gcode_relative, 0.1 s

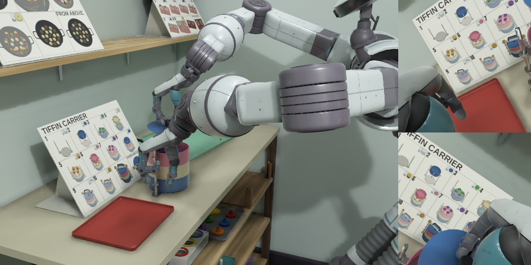R 724 60 239, 0 0 -100, 99 -17 0, 15, tips 22 38 153, 30 73 154, 5 74 154. L 673 314 135, 0 1 -100, -100 0 0, 28, tips 21 -25 153, 22 -91 155, 9 -54 93. Base. Camera 280 1416 635, 23 -93 -29, -97 -24 1

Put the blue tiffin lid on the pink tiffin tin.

T1 G91 G1 X-0.4 Y1.4 Z-12.2 A0.0 B0.0 C0.0 S0.9
T2 G91 G1 X0.0 Y0.0 Z0.0 A0.0 B0.0 C0.0 S27.7
